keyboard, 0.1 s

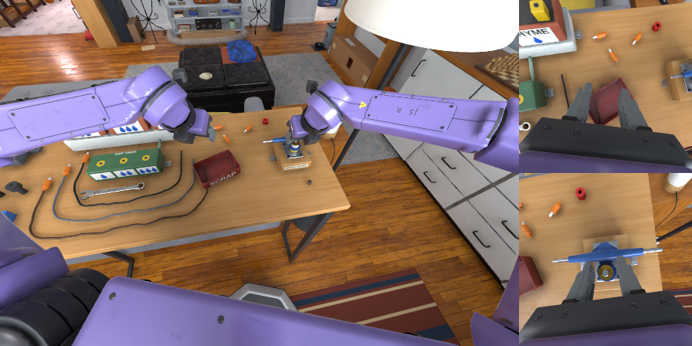R 120 416 425, -12 88 46, 97 0 24, 39. L -148 371 387, 8 86 50, 99 0 -16, 45. Base. Head 10 54. Camera 515, 2 82 57, 100 -2 0

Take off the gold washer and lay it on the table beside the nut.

R> x38
